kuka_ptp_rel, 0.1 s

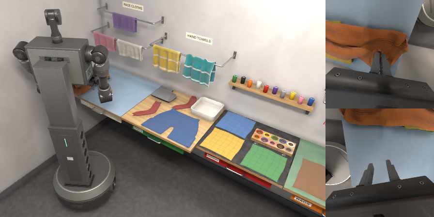R joints 5 -1 -25 110 -52 -97 2, 421 -66 881, 36 3 -93, 90 -29 33, 34. L joints 11 -2 -14 97 -51 -90 -62, 489 101 857, 30 -6 -95, -76 59 -28, 4. Torso joints 880. Base. Camera -1497 -747 2112, 80 3 -60, 5 -100 3

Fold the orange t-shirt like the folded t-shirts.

R: PTP_REL {A1 0.02, A2 0.00, A3 -0.05, A4 -0.01, A5 0.00, A6 -0.03, A7 0.04}
L: PTP_REL {A1 0.47, A2 1.82, A3 -3.07, A4 -0.51, A5 0.83, A6 2.45, A7 1.08}
L: GRIP(5.2)
